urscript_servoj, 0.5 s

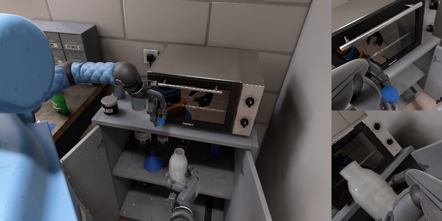R joints 15 13 -45 95 -145 14 -114, 460 91 910, 5 98 -19, 100 -6 -1, 55, tips 17 11 123, 27 81 124, 6 83 124, -16 83 121. L joints 69 56 -59 129 56 -97 104, 461 224 1059, 0 -34 -94, -81 -55 19, 31, tips 17 -23 123, 26 -70 124, 6 -72 125, -14 -66 121. Torso joints 406. Camera 154 -334 1574, 41 69 -60, 86 -52 0
servoj([0.2551, 0.2254, -0.7853, 1.6643, -2.5376, 0.2370, -1.9897]) # right
rq_move(110) # right
set_thumb([0.017, 0.011, 0.123]) # right
set_index([0.027, 0.081, 0.124]) # right
set_middle([0.006, 0.083, 0.124]) # right
set_ring([-0.016, 0.083, 0.121]) # right
servoj([1.2022, 0.9690, -1.0357, 2.2581, 0.9809, -1.7000, 1.8178]) # left
rq_move(172) # left
set_thumb([0.017, -0.023, 0.123]) # left
set_index([0.026, -0.070, 0.124]) # left
set_middle([0.006, -0.072, 0.125]) # left
set_ring([-0.014, -0.066, 0.121]) # left
set_torso([0.406])

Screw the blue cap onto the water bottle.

servoj([0.2535, 0.2252, -0.7843, 1.6662, -2.5360, 0.2380, -1.9926]) # right
rq_move(150) # right
set_thumb([0.020, 0.039, 0.118]) # right
set_index([0.026, 0.067, 0.122]) # right
set_middle([0.006, 0.075, 0.123]) # right
set_ring([-0.017, 0.078, 0.121]) # right
servoj([1.6090, 0.4948, -1.4622, 2.0036, 1.1628, -2.0078, 2.3670]) # left
rq_move(212) # left
set_thumb([0.021, -0.050, 0.115]) # left
set_index([0.025, -0.055, 0.120]) # left
set_middle([0.006, -0.061, 0.122]) # left
set_ring([-0.015, -0.066, 0.121]) # left
